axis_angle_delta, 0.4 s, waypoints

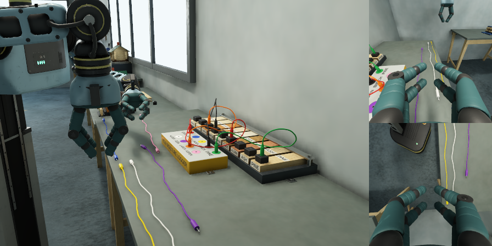R 441 -364 229, -4 8 -100, 91 42 0, 14, tips 19 -15 131, 19 15 131, -19 15 131, -19 -15 131. L 344 123 170, 39 -87 -29, -91 -41 0, 14, tips 19 15 131, 19 -15 131, -19 -15 131, -19 15 131. Base. Camera 692 -868 419, -17 95 -27, 98 18 -2

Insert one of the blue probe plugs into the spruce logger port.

right position: 0.0 -0.1 0.0; rotation: -0.93 -0.34 0.12 0.1; gripper: 1.4; thumb: 0.0 0.0 0.1; index: 0.0 0.0 0.0; middle: 0.0 0.1 0.0; ring: 0.0 -0.1 0.0
left position: -9.0 0.0 -9.2; rotation: -0.41 -0.17 0.90 4.2; gripper: 1.3; thumb: 0.0 0.0 0.0; index: 0.0 -0.1 0.0; middle: 0.0 0.0 0.0; ring: 0.0 0.0 0.0
base: 0.0 0.0 0.0
